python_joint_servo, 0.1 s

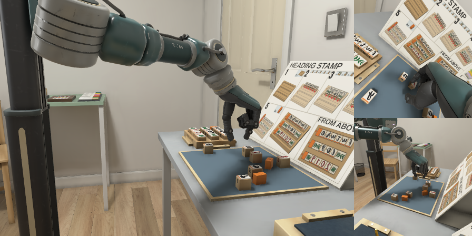R joints 21 70 -39 115 45 -53 38, 489 -278 74, -1 1 -100, 99 12 -1, 17, tips 15 24 124, 15 69 125, 7 43 74, -10 40 66, -22 39 59. Torso joints 727. Base. Camera 196 -936 263, 19 96 -20, 98 -19 0
arm.servo_j([0.372, 1.217, -0.677, 2.006, 0.785, -0.921, 0.661])
arm.gripper.move(0.017)
arm.move_thumb(0.015, 0.024, 0.124)
arm.move_index(0.015, 0.069, 0.125)
arm.move_middle(0.007, 0.043, 0.074)
arm.move_ring(-0.010, 0.040, 0.066)
arm.move_little(-0.022, 0.039, 0.059)
torso.move(0.727)
base.move(0.000, 0.000, 0.000)

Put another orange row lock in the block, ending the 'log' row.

arm.servo_j([0.325, 1.344, -0.663, 1.932, 0.945, -0.761, 0.529])
arm.move_middle(0.007, 0.043, 0.075)
arm.move_little(-0.021, 0.039, 0.059)
